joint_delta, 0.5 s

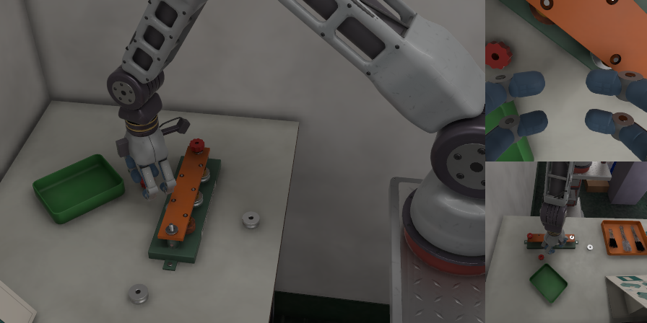R joints 16 49 101 1 30 -145, 778 -153 75, 0 1 -100, -63 78 0, 30, tips 18 -23 131, 18 23 131, -18 23 131, -18 -24 130. Torso joints 506. Base. Camera 441 735 972, 13 -73 -67, -99 -16 -2

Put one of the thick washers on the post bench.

R403434636495432283499t500500500i500500499m500500500r500501501 B500500500
